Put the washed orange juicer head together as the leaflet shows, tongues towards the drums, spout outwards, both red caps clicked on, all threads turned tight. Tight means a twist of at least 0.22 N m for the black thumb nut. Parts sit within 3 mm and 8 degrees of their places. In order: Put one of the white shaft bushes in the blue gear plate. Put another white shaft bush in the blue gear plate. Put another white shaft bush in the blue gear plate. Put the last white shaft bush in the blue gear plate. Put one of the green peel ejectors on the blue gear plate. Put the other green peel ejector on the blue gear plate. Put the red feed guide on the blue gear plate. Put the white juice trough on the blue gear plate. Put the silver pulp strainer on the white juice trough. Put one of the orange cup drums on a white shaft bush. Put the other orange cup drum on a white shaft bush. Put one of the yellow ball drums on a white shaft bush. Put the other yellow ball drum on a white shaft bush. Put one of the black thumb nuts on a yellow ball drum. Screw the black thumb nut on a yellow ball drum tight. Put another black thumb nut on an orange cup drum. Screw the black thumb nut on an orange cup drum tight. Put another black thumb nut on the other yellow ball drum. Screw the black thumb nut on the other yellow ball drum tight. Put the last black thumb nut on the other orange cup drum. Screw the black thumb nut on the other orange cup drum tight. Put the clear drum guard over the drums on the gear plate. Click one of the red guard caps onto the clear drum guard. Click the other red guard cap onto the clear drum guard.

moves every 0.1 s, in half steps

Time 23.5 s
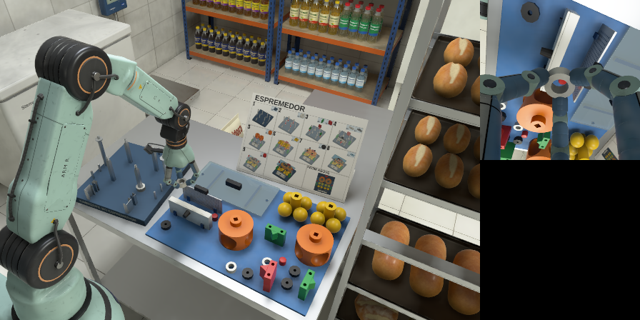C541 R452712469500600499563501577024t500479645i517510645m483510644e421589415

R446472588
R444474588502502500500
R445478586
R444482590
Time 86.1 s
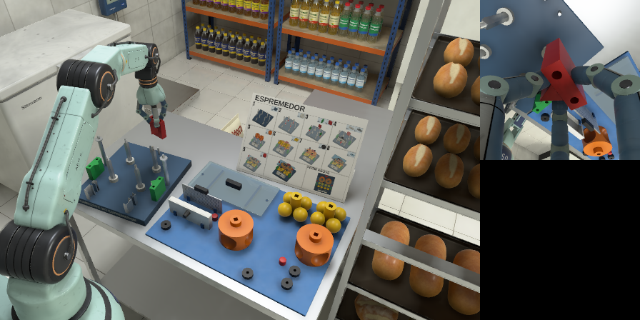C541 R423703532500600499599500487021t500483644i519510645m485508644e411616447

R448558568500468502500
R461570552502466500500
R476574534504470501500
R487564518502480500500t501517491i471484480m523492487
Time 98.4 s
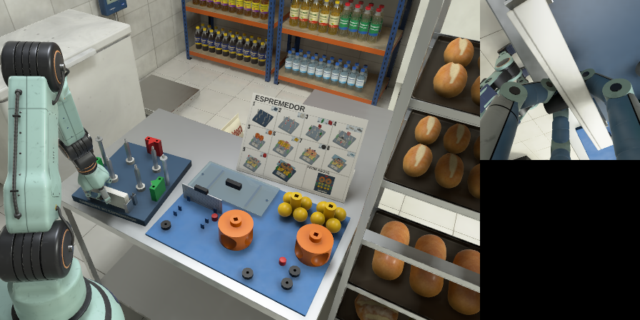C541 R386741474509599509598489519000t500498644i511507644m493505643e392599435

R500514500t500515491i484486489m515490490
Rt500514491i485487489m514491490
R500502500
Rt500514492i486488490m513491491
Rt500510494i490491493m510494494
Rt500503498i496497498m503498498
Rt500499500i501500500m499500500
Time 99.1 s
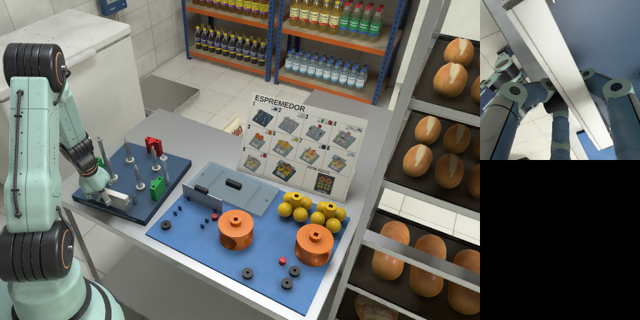C541 R386742474509599509598489519001t500497645i511507645m493505643e392600436

Rt500497500i502501500m498501500
Rt500495500i504502500m497502500
Rt500481501i516509501m485509502
R500500500t500467500i520511501m481511503
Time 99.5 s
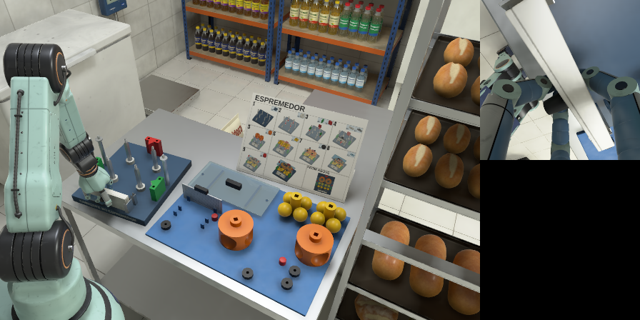C541 R386743474509599509598489519015t500489645i517510645m487508644e392600436

Rt500476501i513507501m485508502
Rt500489500i504502500m492504501
Rt500499501m496501500
R500496500t500503501i496498501m502498501
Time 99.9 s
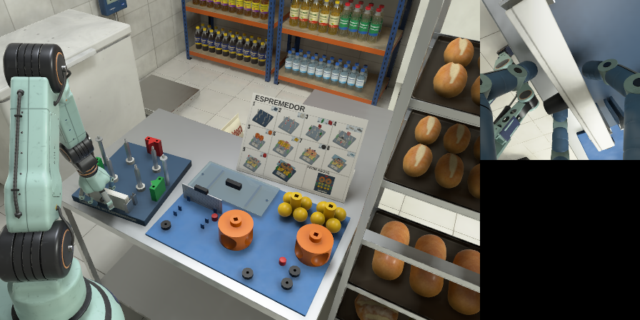C541 R386743474509599509598489519051t500465646i530517646m472516646e392600436

R500474500t500504500i496498500
R500448500t500505500i496498500m503498500
R502430500498494500500t500504499i496497498m504498498
R510424500498488502500t500510497i488493495m513493495
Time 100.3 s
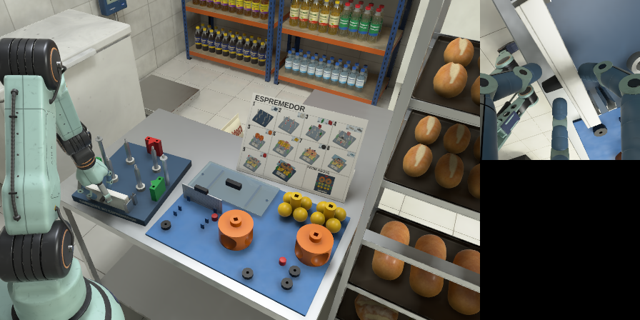C541 R386732474509599509597489521042t500471646i525515646m475514646e393594429

R534432502497480504500t500503499i496498499m505498499
R562440505495472503500t500506498i492495497m508495497
R588452509496470501500t500496502i506503503m493504503
R602464511496470501500
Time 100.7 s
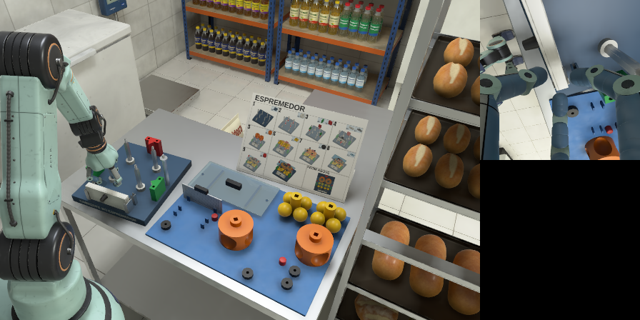C541 R399719475505600508592492539027t500476645i518510644m483510644e401586418

R606478510496474501500t500495502
R610484509496476501500i503502501
R612490511496476499500
R610496511496476499500
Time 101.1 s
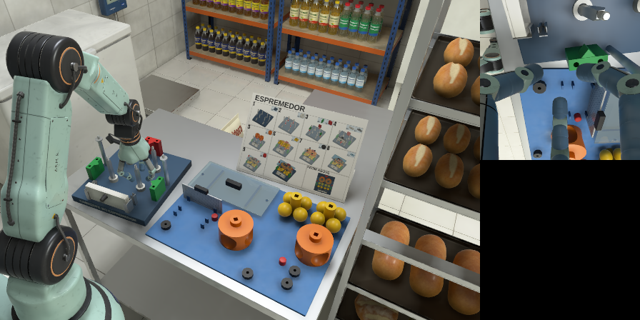C541 R423715477502600506583495555041t500472647i525514647m476514647e410587417

R612500511496476499500
R612504511496476499500
R610510509496474497500
R606516510496474497500
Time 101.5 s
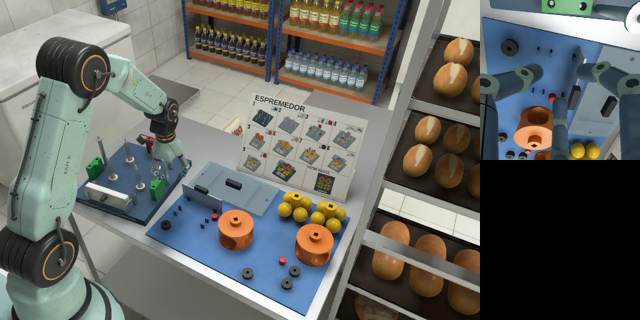C541 R447716479500600504572498570041t500471647i525514647m476514647e421592421

R598524509496472499500
R584530508496470499500
R558532506496472497500
R532530503498476498500
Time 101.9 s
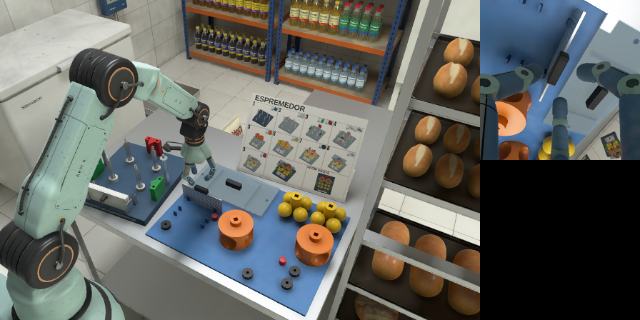C541 R465722481499600500555500584041t500471647i525514647m476514647e431601426

R512518502
R502506500500496500500
hold
R500500500
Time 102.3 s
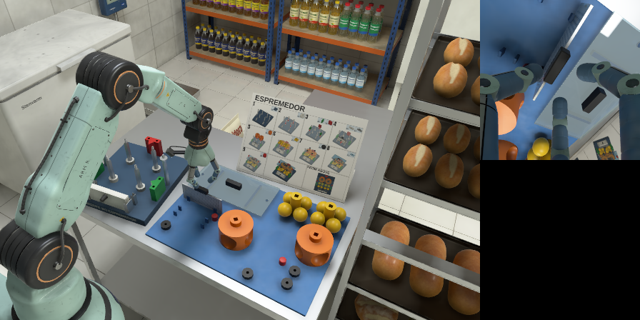C541 R467724481499600500549500587041t500471647i525514647m476514647e432602428

R500504500
R500522500
R500542500t500504500i496498500m503498500
R500546500t500506498i492496497m508495497
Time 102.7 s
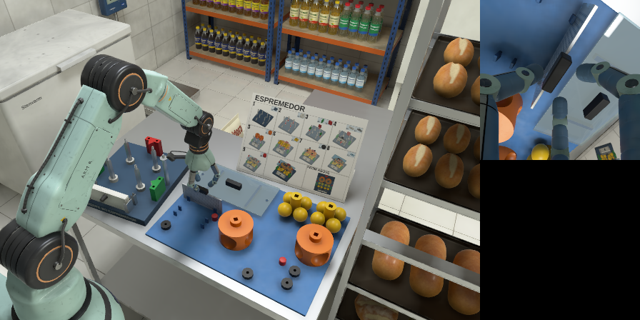C541 R467730481499600500549501587037t500474646i523513647m477513647e433605429

R500538500t500504500i497498500m503498500
R500520500500500498500t500507497i491495496m510494496
Rt500498501i502501501m499501501
R498500500t500498501
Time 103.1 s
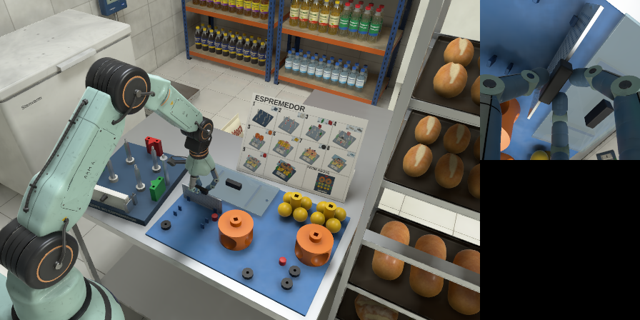C541 R467734481500600500549500587026t500477645i518510645m483510645e435608431

Rt500501502i500500502m501500502
Ri498499501m502499501
Rt500505500m504498500
Rt500505500i496498500m504498500
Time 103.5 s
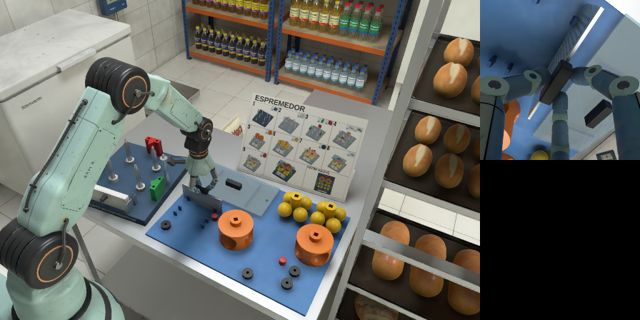C541 R467734481500600500549500587023t500480647i518510646m484510647e434607431

Rt500505500i496498500m503498500
Rt500501500i499500500m501499500
Rt500509495i490494494m511493493
Rt500516491i481488488m520487487
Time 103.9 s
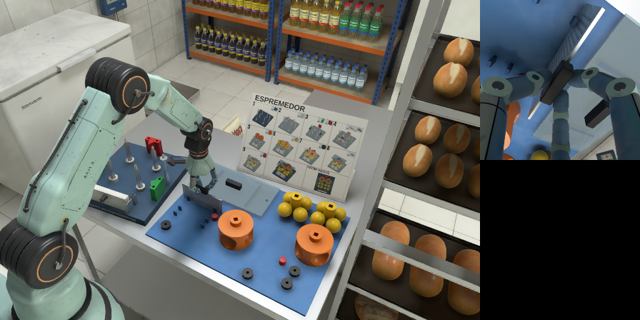C541 R467734481500600500549500587014t500483646i512509645m489508645e434607431

Rt500517491i482488488m519487487
Rt500518490i488489491m513488490
Rt500517491i489490492m512489491
Rt500516491i490490492m511489491
Rt500516492
R500496500t500518490i487488490m513487489
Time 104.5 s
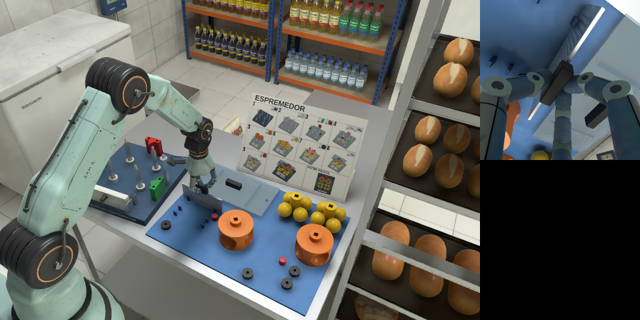C541 R467734481500600500549500587009t500483646i507508642m494508643e434608432

R500476500t500522487i484486486m517485485
R500450500i483486486
R496424501m517485485
R487410502500498500500t500522487i484486486
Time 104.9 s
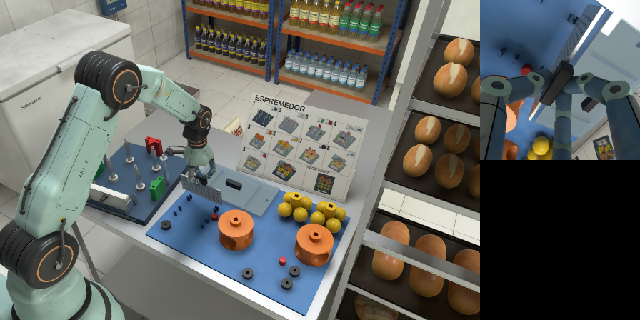C541 R466721481500600500549500587008t500484646i506508642m495508642e432602427

R469408501
R453408502498496500500
R437418503498496502500
R422432505500496502500
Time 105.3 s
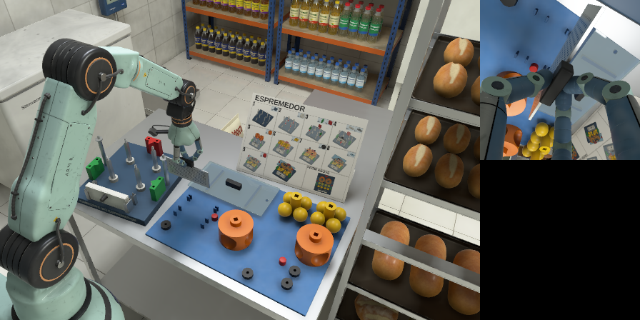C541 R455703482500600500547500588008t500484646i506508642m495508642e423592419

R414446505
R408458506500498502500
R399468507500496502500
R397480507i485485487m516484485
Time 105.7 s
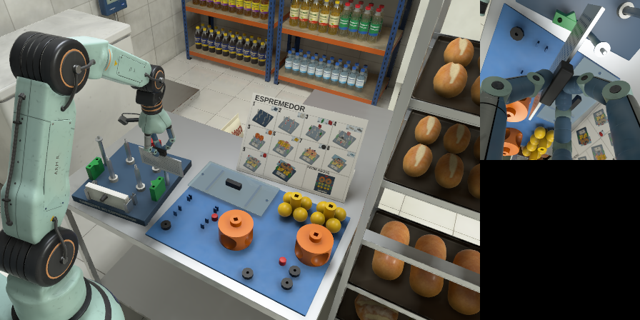C541 R433694483500600500545500589008t500484646i506508642m495508642e413585413

R395490506498496500500
R397502507
R399514507500496502500
R399524507
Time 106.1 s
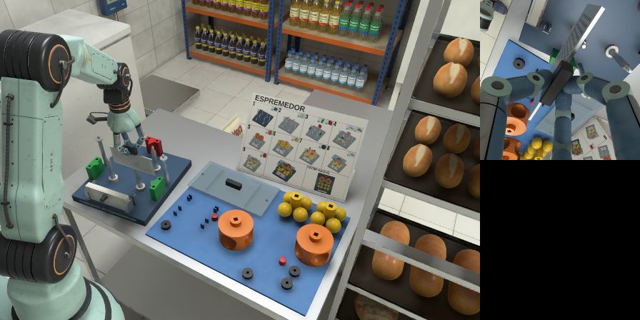C541 R411695484501600500542500591008t500483646i506508642m495508642e406584412

R404538506500496502500
R412552505500496502500
R432564505502496502500
R457566503502496502500
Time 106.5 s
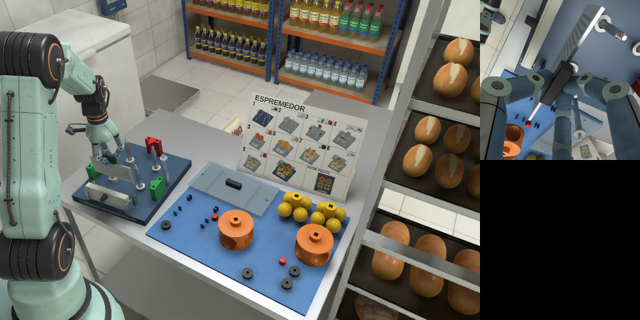C541 R394707485501600500539500592008t500483646i506508642m495508642e400587419

R475560502i485484486m516483485
R492544501
R498524500
hold
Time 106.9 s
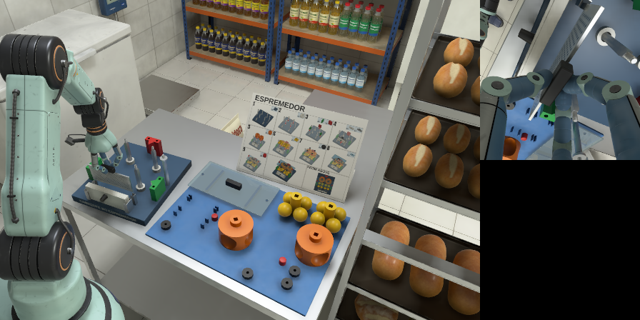C541 R392715486500600500539500592008t500483646i506507642m495507642e399591425

hold
R500506500498500502500
R500512500495500503500t500523486i486484487m515482485
R500514500
